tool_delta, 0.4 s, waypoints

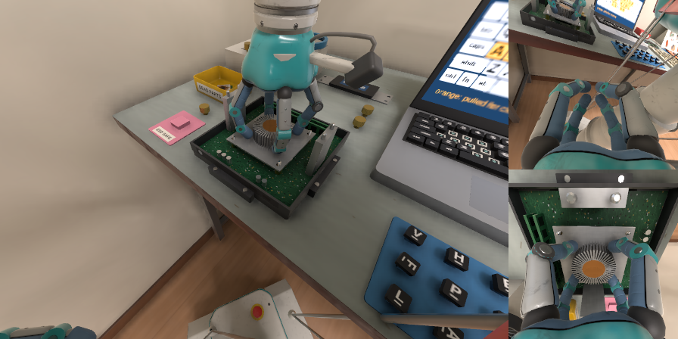R 29 175 224, 0 100 0, -100 0 -10, 60, tips 0 -36 123, 36 0 123, 0 37 123, -37 0 123. L -126 193 -26, 81 26 52, 41 -89 -19, 13, tips 0 14 123, 13 0 124, 0 -13 124, -13 0 123. Base. Head -21 50. Camera 1065, 0 77 64, 100 0 0

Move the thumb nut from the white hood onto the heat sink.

R495500466500500500503t500499500i501500500m500501500r500500500 L500500500500500500499t500500500i500500500m500500500r500500500 B500500500
